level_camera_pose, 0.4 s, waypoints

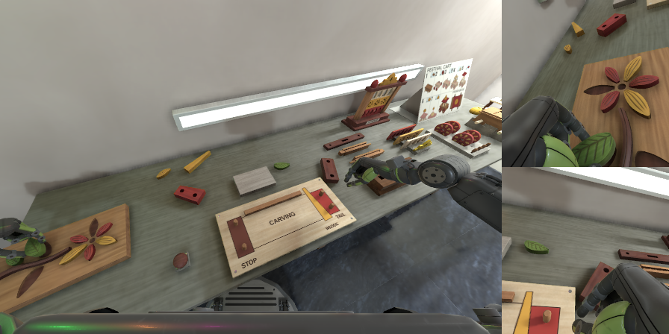R 336 462 339, -38 93 -2, -4 1 100, 0, tips 15 38 124, 16 56 126, 6 43 74, -10 40 66, -21 39 60. L -646 525 148, 19 98 -11, -56 2 -83, 17, tips 15 -25 124, 15 -68 125, 6 -45 62, -10 -43 56, -22 -42 51. Base. Head 0 49. Camera 1329, 0 75 66, 100 0 0
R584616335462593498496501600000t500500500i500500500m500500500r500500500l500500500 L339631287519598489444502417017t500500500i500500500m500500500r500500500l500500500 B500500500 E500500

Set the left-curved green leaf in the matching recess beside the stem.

Rt500500501i499500501m500500501 L339631288519598489444502417001t502482496i503517495m500501501r500501501l500501500
